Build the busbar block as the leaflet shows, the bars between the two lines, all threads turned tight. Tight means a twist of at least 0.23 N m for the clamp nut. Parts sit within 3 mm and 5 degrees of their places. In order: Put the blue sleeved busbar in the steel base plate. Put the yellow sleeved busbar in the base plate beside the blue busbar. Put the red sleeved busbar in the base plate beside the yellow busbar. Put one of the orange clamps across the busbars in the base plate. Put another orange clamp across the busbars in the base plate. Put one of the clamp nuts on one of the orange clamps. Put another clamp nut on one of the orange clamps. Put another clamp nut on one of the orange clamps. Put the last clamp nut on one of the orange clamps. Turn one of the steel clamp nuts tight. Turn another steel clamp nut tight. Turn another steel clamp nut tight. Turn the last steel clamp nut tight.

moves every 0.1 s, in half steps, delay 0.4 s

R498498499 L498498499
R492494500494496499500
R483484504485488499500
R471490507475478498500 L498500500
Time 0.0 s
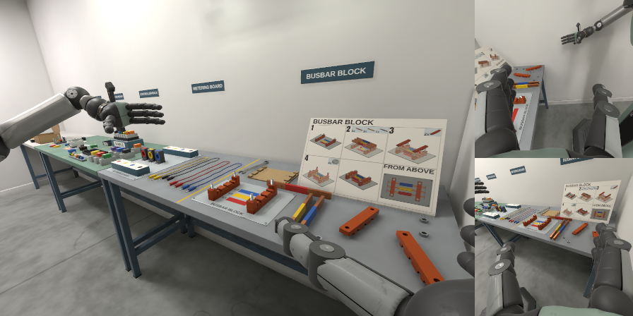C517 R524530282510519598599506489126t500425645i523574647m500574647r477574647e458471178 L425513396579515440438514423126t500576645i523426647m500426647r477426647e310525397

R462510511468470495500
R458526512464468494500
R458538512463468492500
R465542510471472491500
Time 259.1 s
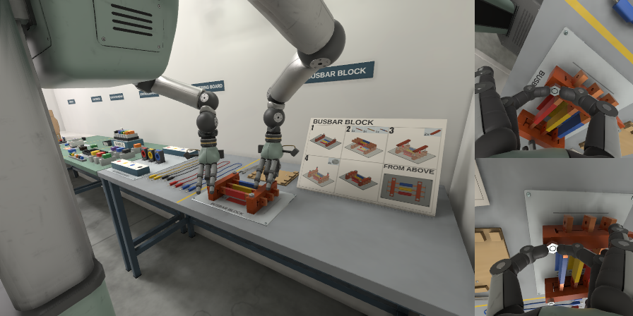C517 R523582430491599491433487427011t500483629i523586642m500512630r477584642e546479372 L468581430496599487530514594012t500517629i523406636m500487630r477405636e412478468

R503502495498612500500i500499500r500497501 L500500498500608500500i500499500m500505498r500499499
R503502495500612500500i500497501 L500500498500608500500
R502502493500612500500 L500500498500608500500
R501502494500612500500 L500500498500608502500r500501500
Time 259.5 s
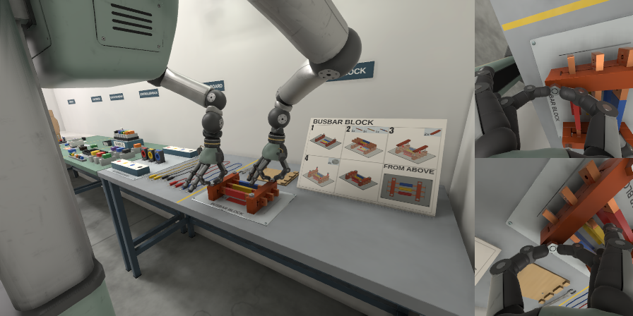C517 R523582431486599501401486502011t500483629i523581644m500512630r477580644e549486362 L467581430487599494590514542012t500517629i523407636m500487630r477405636e423473466

R501502494500612500500e491526480 L500500498500608502500
R501502494500612500500 L500500498500608500500
R501502494500610500500 L500500498500608500500
R501504494500612500500 L500500498500608500500e499486504
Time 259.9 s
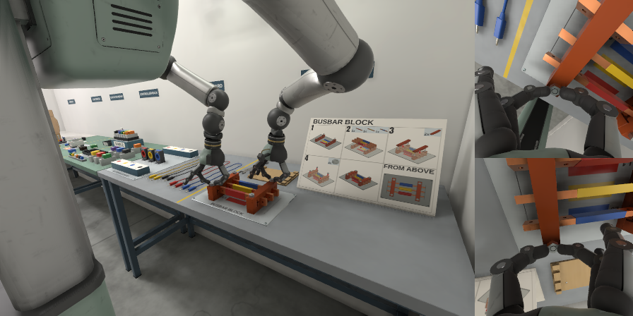C517 R523582431491599511436486576011t500484629i523578645m500513630r477578645e549493354 L467581431487599505592514464012t500518629i523406636m500488630r477405635e431467465

R501504496498604500500e481512515 L500500498499598502500
R501504496498590500500e496488526 L500500498499586502500
R501504496500562500500 L500500498500562500500
R501502496500530500500e500494510 L500500498500530500500
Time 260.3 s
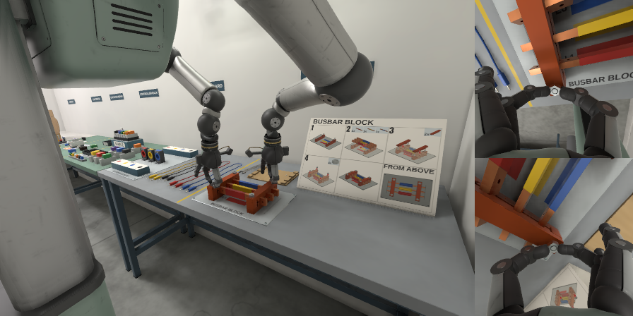C517 R524581431503599514525486596011t500484628i523578645m500513630r477578645e545499352 L468581431497599514527515405012t500517629i523406636m500488630r477406636e434462464

hold
hold
Rt500509495m500484491
R500498498500500500500
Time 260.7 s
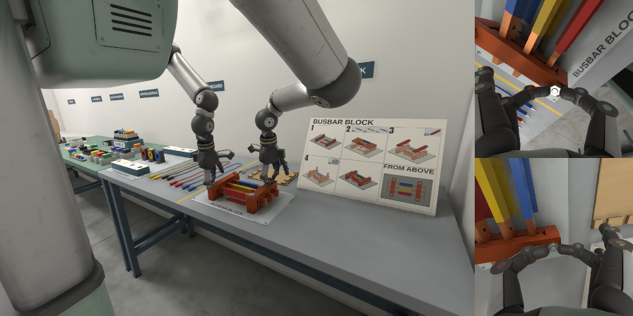C517 R524582431508599511566486574011t500484628i523578645m500513630r477578645e544498356 L468581431503599514482514403012t500517629i523406636m500488630r477406636e434459465

hold
hold
hold
R500498498500500500500
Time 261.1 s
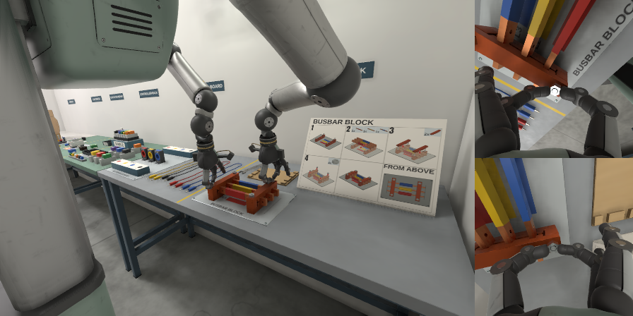C517 R524581431508599510567487573011t500484629i523578645m500513630r477578645e544497356 L468581431503599514481514403012t500517629i523406636m500488630r477406636e434459465

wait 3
R499500496500498500500t500506497m500488494 L498500499500498500500m500503499
R501502494500494498500t500502499m500496498 L498500499500496500500t500499500m500501500
R501502494501486498500t500499500m500501500 L500500498500490500500t500501500m500499500
R501502494500476500500 L500500498500478500500
R501502496500452500500t500498500m500501500 L500500498502452500500t500502500m500499500
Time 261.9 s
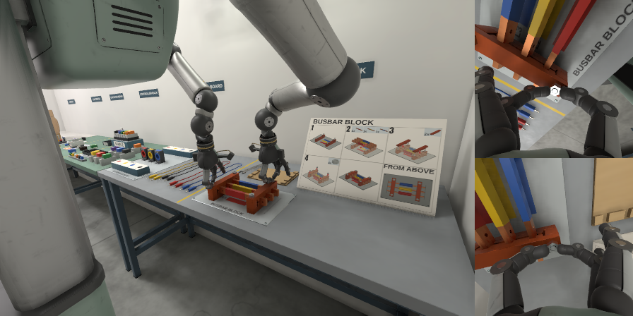C517 R524581431508599510567487573011t500484629i523578645m500513630r477578645e544497357 L468581431502599514482514403012t500517629i523406636m500488630r477406636e434459465

R500500498500426500500t500498500m500501500 L500498498502428500500m500498500
R498498499500406500500t500496500m500503500 L500498498500408498500t500504500m500496500
R498498499502396500500t500493500i500509495m500508500r500509495 L498500499500396498500t500506500i500497498m500491500r500497498
R496498499502392500500t500495500i500514492m500508500r500517491 L498500499500392500500t500504500i500495496m500491500r500494496
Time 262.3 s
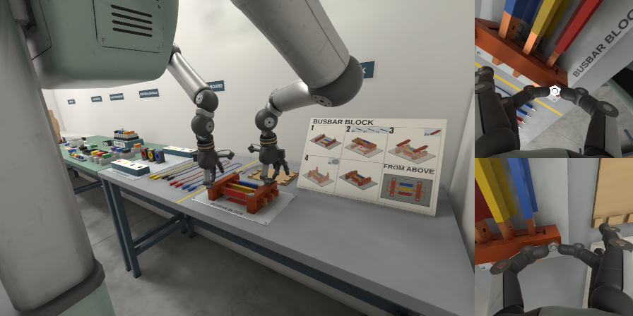C517 R524582430507599511556487582013t500483629i523578645m500514630r477578645e546496355 L468581431500599514495514401014t500518629i523406636m500487630r477406636e434461465

R498498499500390500500i500514492r500515492e516466515 L498498499502390500500i500494495m500495500r500493495
R498496500500390500500i500516490m500502500r500513492 L498498499502390500500i500495496r500494496
R498498500501392498500i500512491m500499500r500510492 L498500499500392498500i500496497m500501500r500497497
R496498501502392500500i500510493r500509493 L498500500500392498500
